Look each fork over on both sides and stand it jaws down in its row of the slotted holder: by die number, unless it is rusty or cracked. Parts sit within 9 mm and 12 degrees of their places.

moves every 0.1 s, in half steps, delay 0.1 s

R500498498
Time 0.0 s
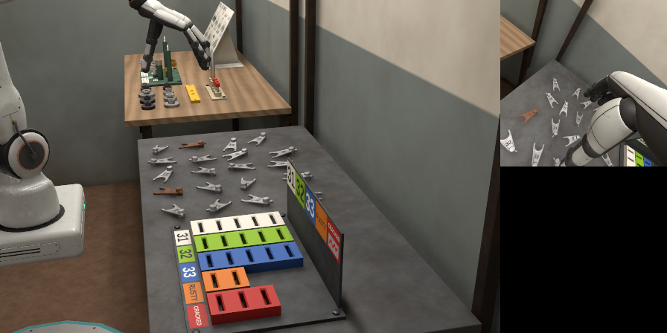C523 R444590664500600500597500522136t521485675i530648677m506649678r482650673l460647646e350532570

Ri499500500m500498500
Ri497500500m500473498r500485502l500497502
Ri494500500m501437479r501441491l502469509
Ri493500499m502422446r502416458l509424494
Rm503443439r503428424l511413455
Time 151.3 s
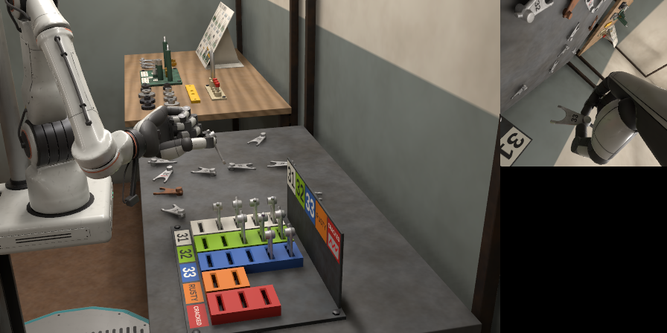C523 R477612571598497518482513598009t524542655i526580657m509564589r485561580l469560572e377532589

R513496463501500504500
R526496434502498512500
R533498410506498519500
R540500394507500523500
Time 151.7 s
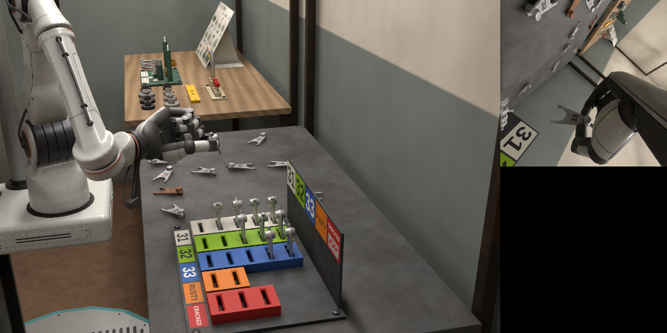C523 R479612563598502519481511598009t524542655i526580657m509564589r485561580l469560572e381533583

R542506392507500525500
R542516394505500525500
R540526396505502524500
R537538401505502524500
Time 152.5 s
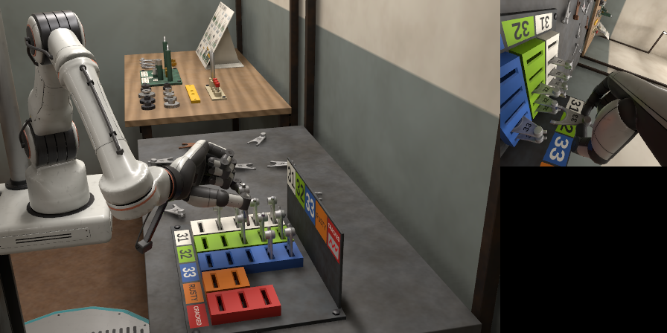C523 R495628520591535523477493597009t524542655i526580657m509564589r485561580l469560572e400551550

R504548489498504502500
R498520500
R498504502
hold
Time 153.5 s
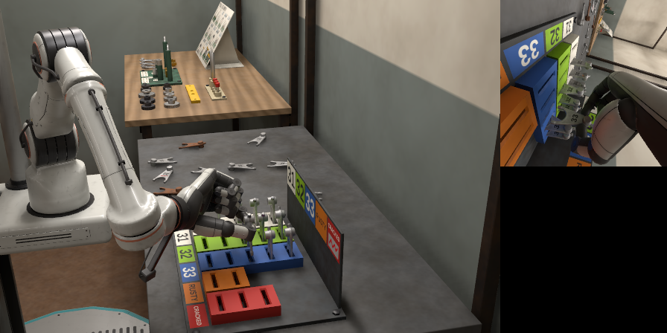C523 R497639516590538522479493598009t524542655i526580657m509564589r485561580l469560572e403557544

hold
hold
R498500500
R500502498503500504500
R500504498505500505500
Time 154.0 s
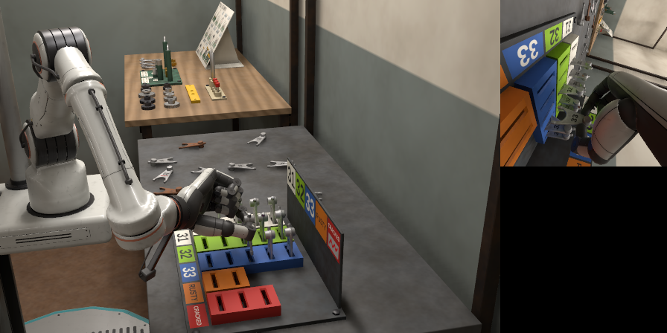C523 R497640516590538522479492598009t524542655i526580657m509564589r485561580l469560572e403557545

R500508500
R498510502
R498508502
R498508500
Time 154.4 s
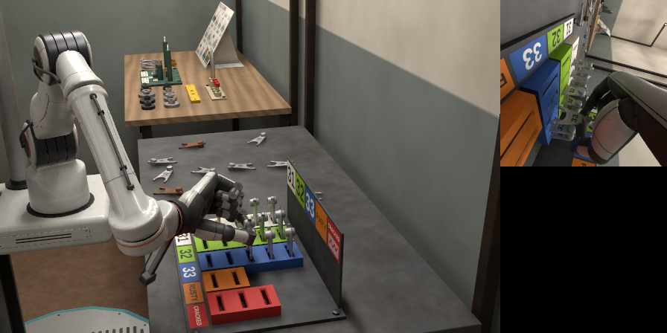C523 R497642516589539523479490597009t524542655i526580657m509564589r485561580l469560572e404558543

R498510500
R498510500
R498508502
R500508502
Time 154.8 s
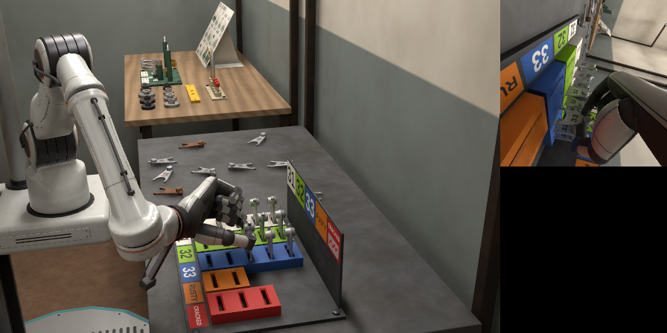C523 R497644516589539523479490597009t524542655i526580657m509564589r485561580l469560572e405559542

R500510502
R498510502
R498510502
R498508500
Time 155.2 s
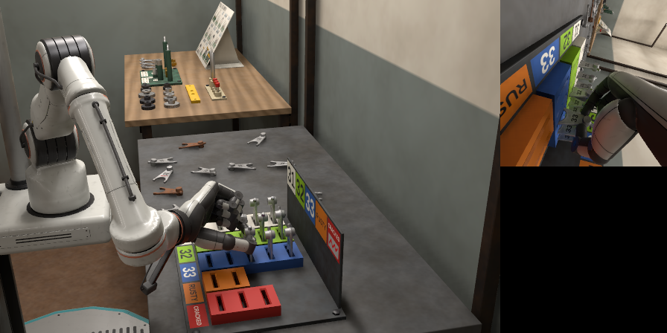C523 R497647516589539523479490597009t524542655i526580657m509564589r485561580l469560572e405560542

R498504500
R498502502
R498500502
hold
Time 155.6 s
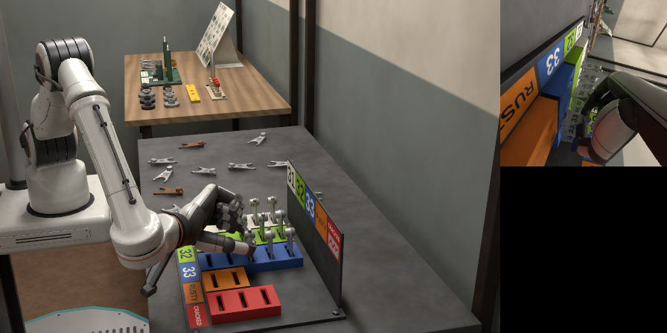C523 R497648516589539523479490597009t524542655i526580657m509564589r485561580l469560572e405561541

hold
Rt500506498i501494497
R500500502t499500500i500499500
Rt500499500i500501500
Rt501499500i500502500
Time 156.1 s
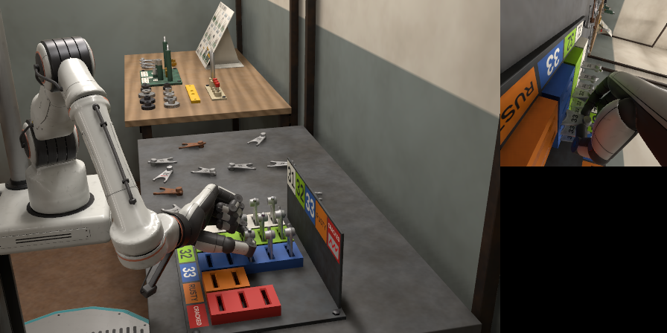C523 R497648516589539523479490597010t524541655i526580657m509564589r485561580l469560572e405561541

Rt501498499i500502499
R498498500t501497499i500502499
Rt499492501i498513499m500499506r500499502l501497503
R496496501t498489505i498517500m500499508r500497509l500498504
R487486498t496491507i498516501m500499508r500499507l501497508
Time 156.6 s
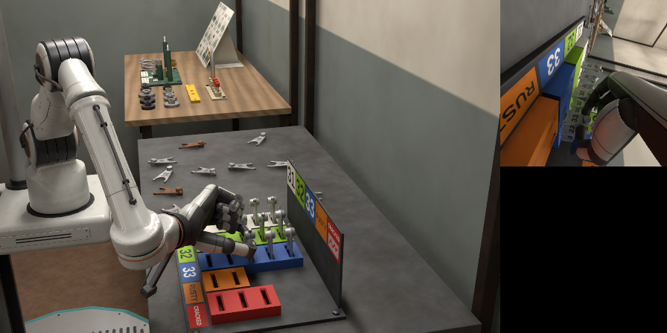C523 R497648516589539523479490597017t524536654i526586657m509564590r485561580l469559573e405561541

R476472501t499496504m500500509r500499504l501499505
R467450521502498510500t500501498i499503500m500500508r500500503
R469440547502496522500t502503495m500499507r500500503l500500502
R487442580503498534500r500500503l500500502
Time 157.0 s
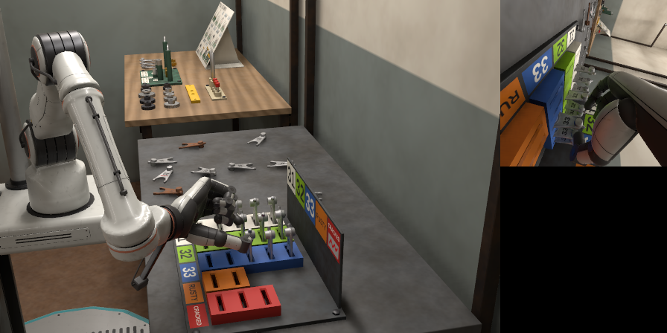C523 R492643517588541523480489597032t522528660i524601658m509562602r486558588l469556580e402557544

R511458606502500542500r500500503l500500502
R526470619501504545500r500500503l501500502
R529480623497506545500r500499502l501500502
R529490623496508544500r500499502
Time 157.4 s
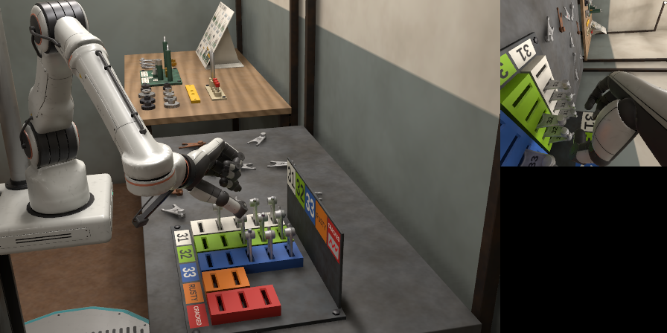C523 R492634537573565523485483597029t523531655i523602657m509561605r486558592l469556582e399544562

R533498622496508542500l501499502
R536504621496508542500
R540506620496510542500
R542510618498508539500
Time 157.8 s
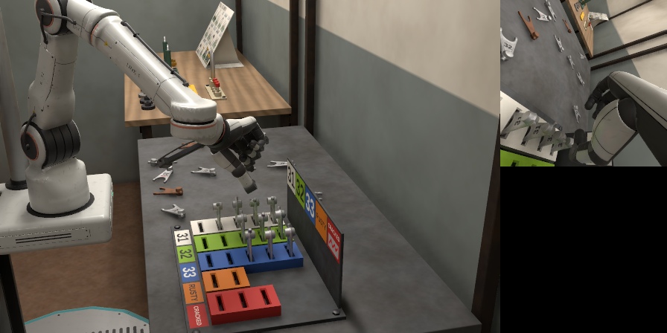C523 R498635563549586515498484599029t523531655i523602657m509561605r486557594l470555585e398538577

R546512619501506536500
R548516617503506536500
R547518615504506538500
R545522613505506538500
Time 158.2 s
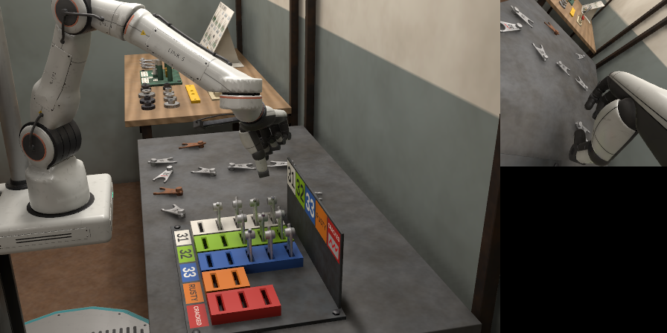C523 R507638588522597511508487599029t523531655i523602657m509561605r486557594l470555585e407540583

R545526613505506538500
R543530612504506538500
R541534612502506538500
R539536615501508536500
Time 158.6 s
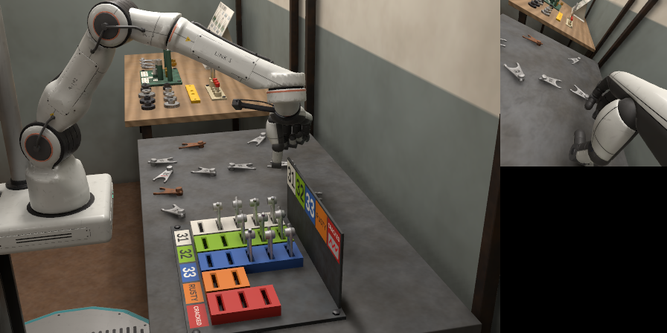C523 R515644612492599512516489598029t523531655i523602657m509561605r486557594l470555585e424549588

R539540615501508535500
R536540609498510531500
R533540602497512525500
R523532575499512515500
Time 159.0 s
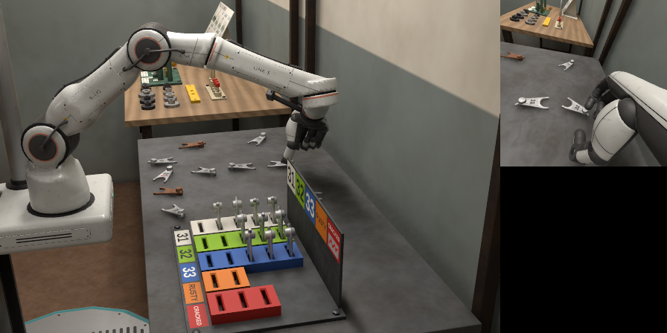C523 R522652636466593512524497597029t523531655i523602657m509561605r486557594l470555585e441566597

R513524544501508506500
R506512519
hold
R500498498502502498500
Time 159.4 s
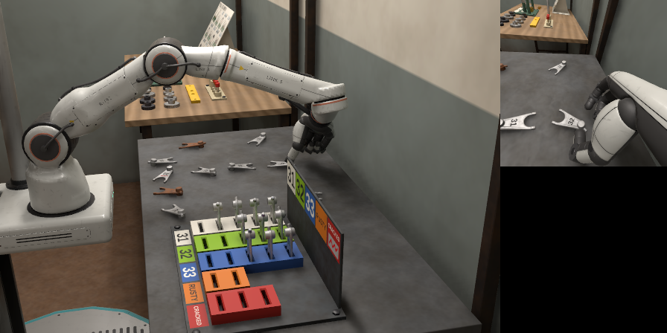C523 R525658647459590512529500596029t523531655i523602657m509561605r486557594l470555585e447574602

hold
Rt500503499i500497499
R494506499t501505499i501495499
R490516500500502498500
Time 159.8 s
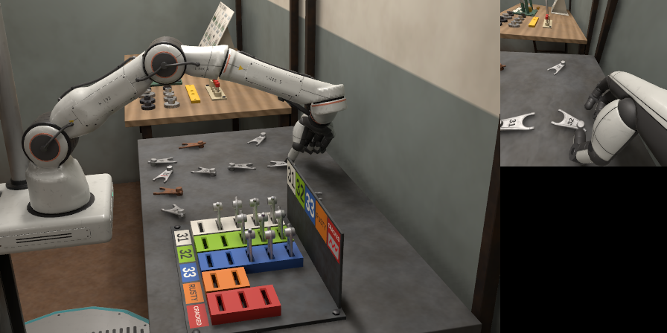C523 R526658647460591513530500595028t523531655i523601657m509561605r486557594l470555585e446573601

R488524500t501504500i501495500
R486526503t500505500i500495500
R488524502t500504500
R490516502t500503500i500495500
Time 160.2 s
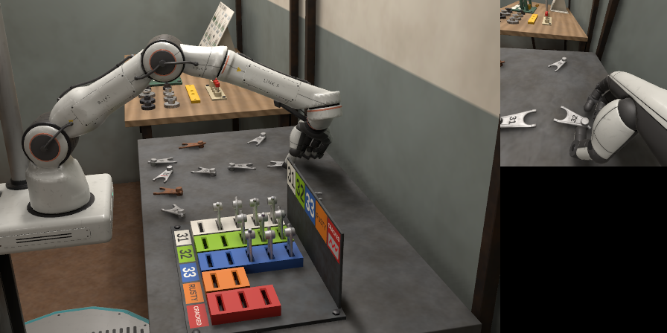C523 R523663648460591513531500595019t524537655i524595656m509561605r486557594l470555585e446572601

R494508501t500502500i500495500
R498500500t500502500
Rt500503500i500495500
Rt500503500i500495500
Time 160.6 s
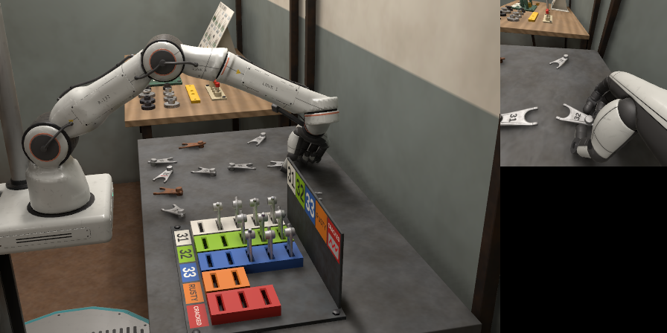C523 R522665648460591513531500595013t524541655i525590657m509561605r486557594l470555585e446572602

Rt500504500i500495500
Rt500504500i500495500
Rt500501499i500498499l500500499
Rt501505497i501494496m500500496r500500496l500501497
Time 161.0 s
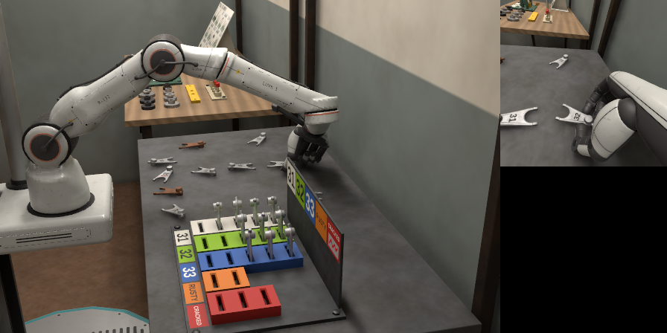C523 R522665648460591513531499595008t524544655i525586657m509561605r486557594l470555585e445572602

Rt501509495i502490494m500499495l501500496
Rt501510496r500500496l501501496
Rt501511496i502489495m500500495r500500496l501501496
Ri502489496m500500495r500500496
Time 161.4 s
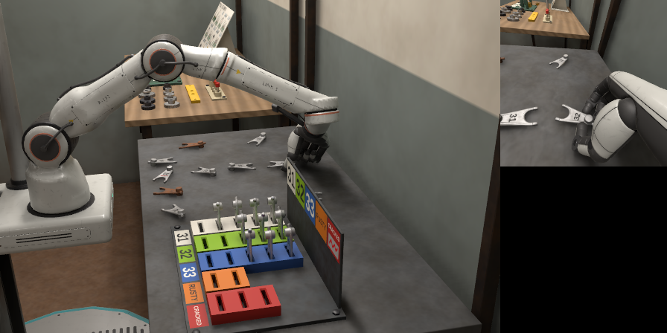C523 R522665648460591513531500595006t524545654i525584656m509561601r486557590l470556581e445572602

Rr500501496l501501497
Rm500500496r500501496l500501497
Rm500500496r500501496l500501497
hold
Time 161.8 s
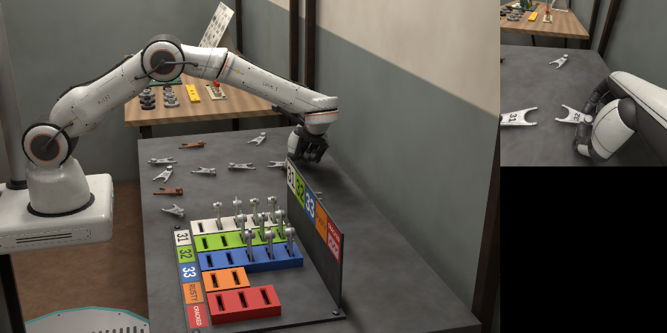C523 R522665648460591513531499595006t524544654i526584657m509561595r486558585l470557577e445572602

R498498498m500501497r500501496l500501497
R497498496
hold
Rt502511496m500502498r499502499l500501499
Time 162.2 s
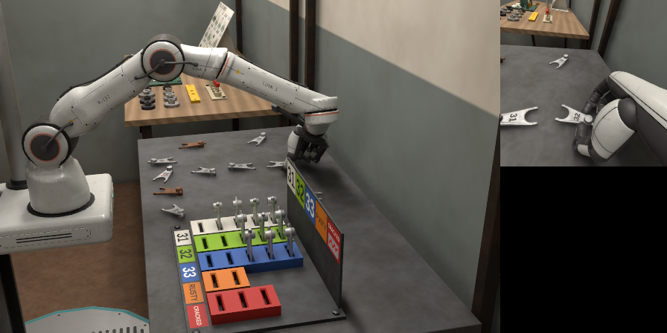C523 R522665648460591513531499595007t524544654i526584657m509562591r486559581l469559573e445571602

hold
hold
R496488491501498494500
R492476481501496485500
R485462464503494473500
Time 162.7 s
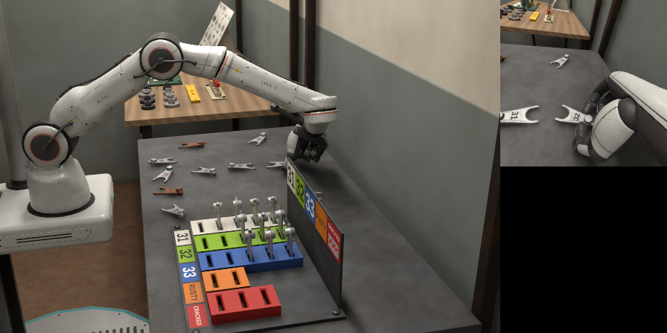C523 R522664647463592513530498595008t524544654i526584657m509564589r485560580l469560572e445570601

R480454449503492463500
R478444439503492455500
R477440435503490453500
R475440434501490453500
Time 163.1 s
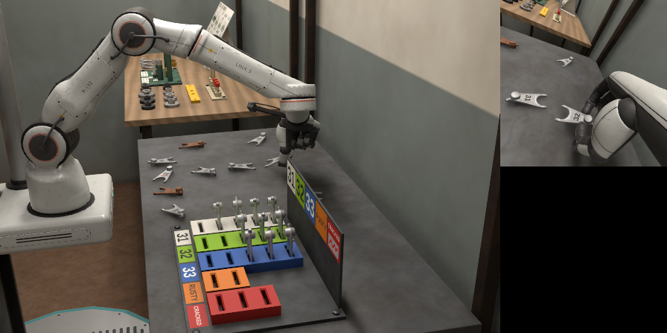C523 R520654636491599515522488597008t524544654i526584657m509564589r485560580l469560572e431555597

R472442432501490453500
R470446431503490453500
R469450429501490453500
R467456429501492453500
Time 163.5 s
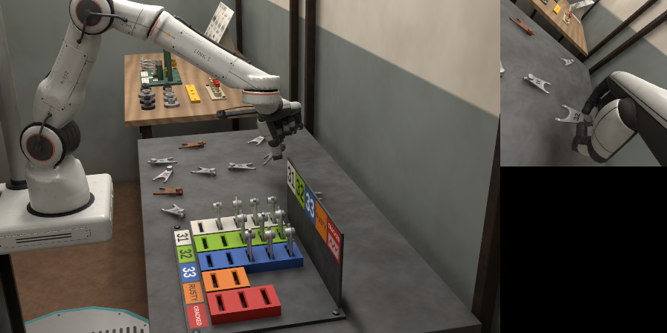C523 R516642621527595517510480597008t525544654i526584657m509564589r485560580l469560572e411541592

R466460431501492453500
R466464431499492453500
R468468431496492452500
R468472433496494452500
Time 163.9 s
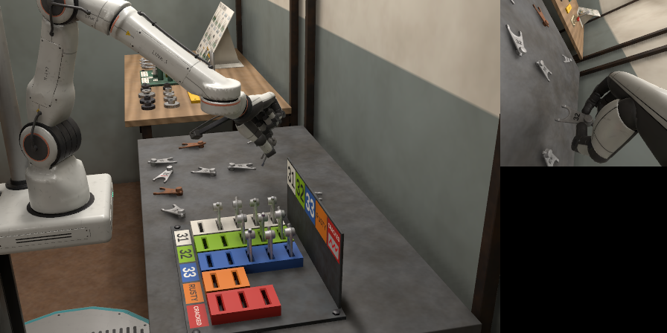C523 R510632606559579520496478598008t525544654i526584657m509564589r485560580l469560572e395535590

R471474436496496450500
R473476436496496448500
R475478436494498448500
R479482435494500448500
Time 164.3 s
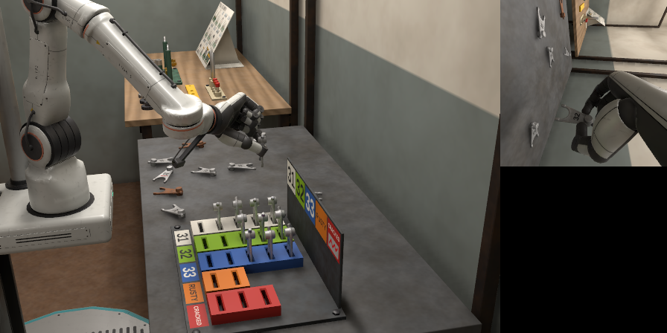C523 R505625592584551520486484598008t525544654i526584657m509564589r485560580l469560572e387533589

R479484435494500448500
R481492434496500448500
R484498438496500452500
R487498456495502464500
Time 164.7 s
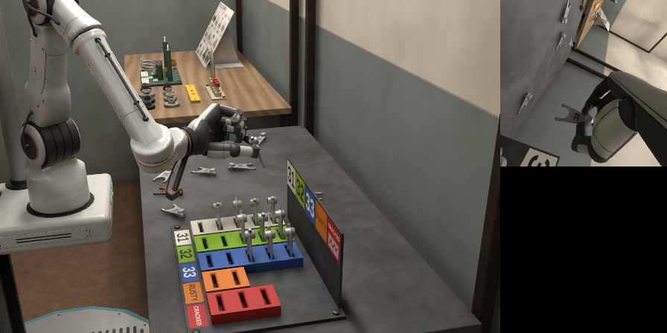C523 R501620578597515518482494598008t525544654i526584657m509564589r485560580l469560572e389534583

R489496476495502476500
R494496491496502491500
hold
R500500500500500500500
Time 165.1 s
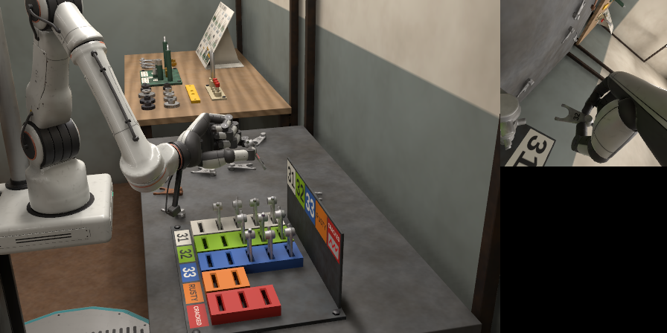C523 R499619573599502517483499599008t525544654i526584657m509564589r485560580l469560572e392536577

hold
hold
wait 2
R500500502
hold
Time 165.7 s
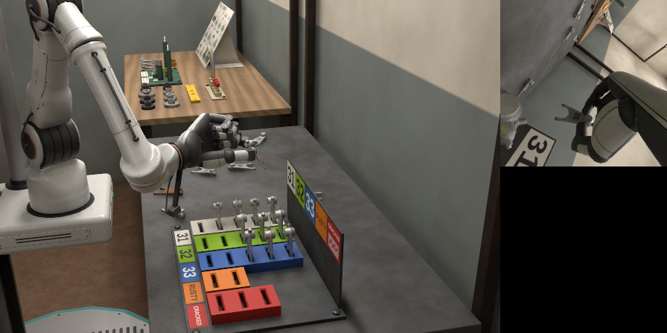C523 R499619573599502517483499599008t525544654i526584657m509564589r485560580l469560572e392536577

hold
hold
R501502485500502500500
R505502464502504502500
R515500430505504505500
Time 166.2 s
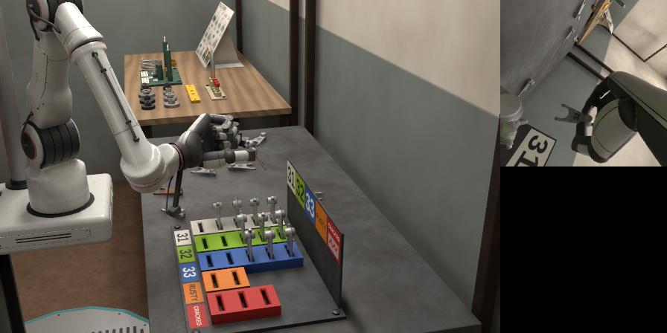C523 R500620572599502516484499599008t525544654i526584657m509564589r485560580l469560572e393537577

R524496404505500507500
R529492388506498509500
R529490382506496511500
R526494383504494511500
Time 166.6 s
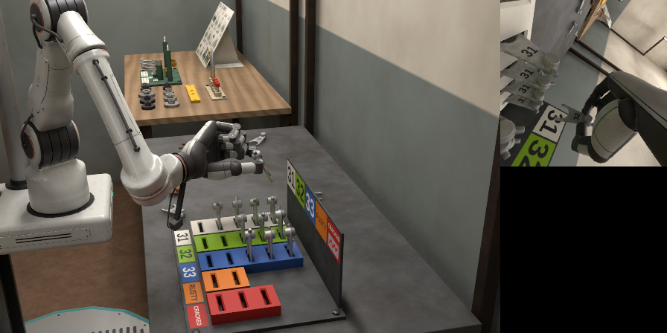C523 R504620552598506516484494599008t525544654i526584657m509564589r485560580l469560572e398541566

R521496382502496512500
R516500385500498512500
R510502386498498513500
R506506387495498515500
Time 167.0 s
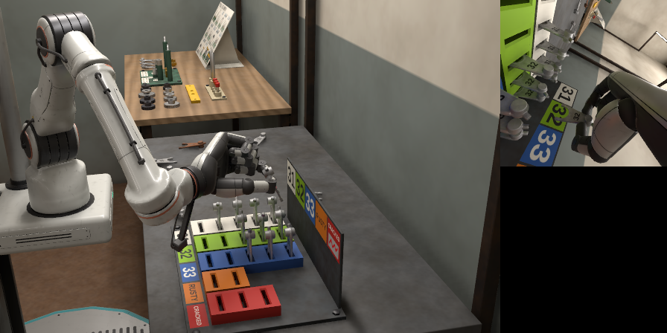C523 R509620527596515522480490597008t525544654i526584657m509564589r485560580l469560572e404552551

R503510391493498516500
R501516394491498516500
R496520399491500518500
R490526408490502522500
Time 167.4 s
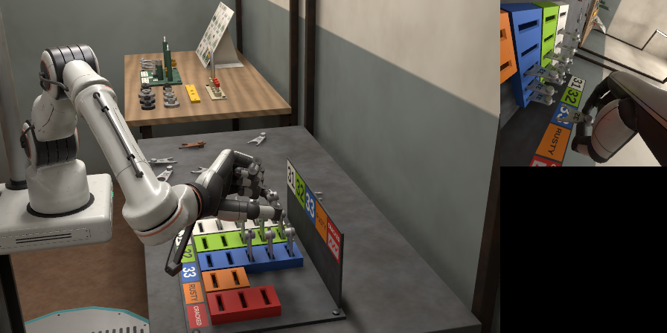C523 R509624503593528525477492597008t525544654i526584657m509564589r485560580l469560572e408566537

R485532413488502523500
R482542422489502525500
R483550434491504524500
R490544459495504515500
